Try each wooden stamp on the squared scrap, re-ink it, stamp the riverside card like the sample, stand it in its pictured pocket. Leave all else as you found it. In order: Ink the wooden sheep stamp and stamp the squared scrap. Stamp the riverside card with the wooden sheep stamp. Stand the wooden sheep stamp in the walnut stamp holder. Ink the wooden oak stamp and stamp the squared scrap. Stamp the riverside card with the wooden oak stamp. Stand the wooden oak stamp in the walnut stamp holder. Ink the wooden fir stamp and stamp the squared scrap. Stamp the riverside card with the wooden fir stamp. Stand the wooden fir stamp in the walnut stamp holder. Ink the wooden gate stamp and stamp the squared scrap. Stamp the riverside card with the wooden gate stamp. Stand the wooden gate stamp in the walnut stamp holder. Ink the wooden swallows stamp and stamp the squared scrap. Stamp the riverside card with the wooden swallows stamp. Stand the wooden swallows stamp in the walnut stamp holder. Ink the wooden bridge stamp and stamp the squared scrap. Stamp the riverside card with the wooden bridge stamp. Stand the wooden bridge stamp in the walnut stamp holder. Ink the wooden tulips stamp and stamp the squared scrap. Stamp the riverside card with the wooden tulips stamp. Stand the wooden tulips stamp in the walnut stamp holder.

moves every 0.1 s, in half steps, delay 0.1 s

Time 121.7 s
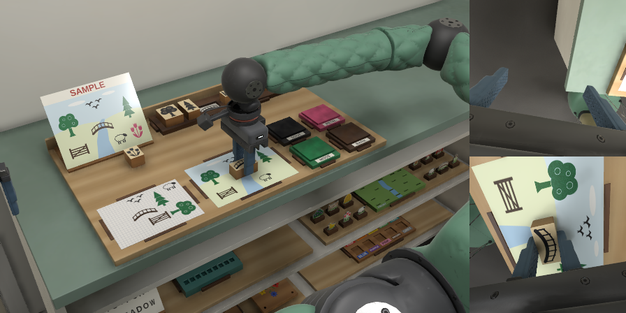C537 R503673470500600500446500584028e620623518 L392647402500600500591500542110e409631283

R491436539e497470497
R482444567e497472497
R475458590
R470480605
R467488611
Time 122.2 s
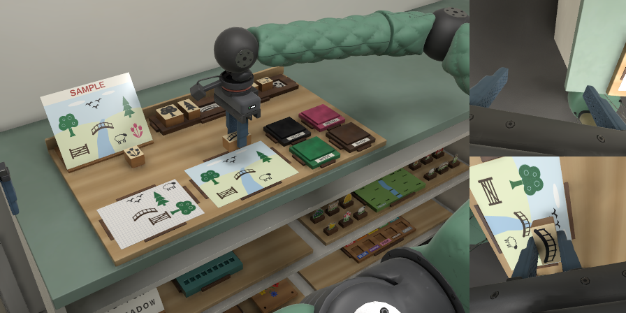C537 R498662486500600500446500584028e620617518 L392647402500600500591500542110e409631283

R467496611e479506496
R467496611e469502494
R467496611e464502492
R467498611e457508491
R467504611e449512490
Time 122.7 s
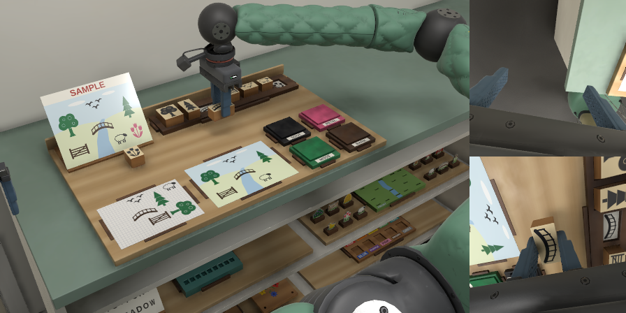C537 R489661515500600500446500584028e615618517 L392647402500600500591500542110e409631283

R468512609e449514488
R476524588e451518489
R483534560
R492534532
R499530512
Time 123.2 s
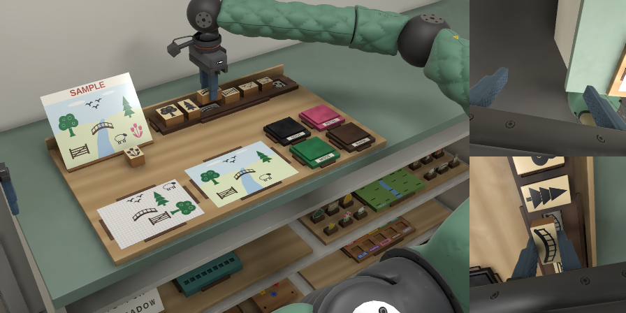C537 R482667537500600500446500584028e607621515 L392647402500600500591500542110e409631283

R500524500
R501522497
R501514497
hold
hold
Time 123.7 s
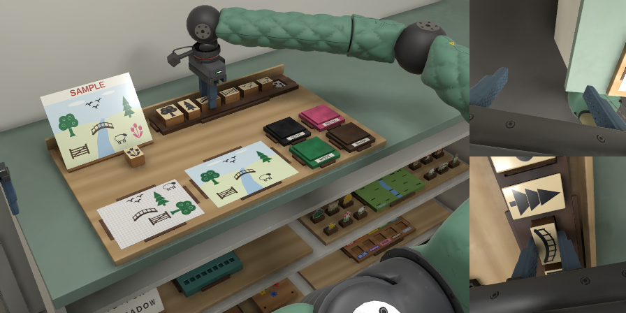C537 R482673538500600501446500584028e607624516 L392647402500600500591500542110e409631283

R504496498500502500530
hold
hold
R502496499
hold
